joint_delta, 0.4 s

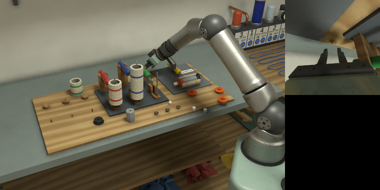R joints 27 44 -18 85 78 34 -92, 659 -385 56, 70 -6 -71, 9 100 0, 32. Torso joints 466. Base. Camera 144 995 825, 30 -79 -54, -94 -35 -1

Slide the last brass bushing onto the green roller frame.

R517516527512544483437500 B500500500
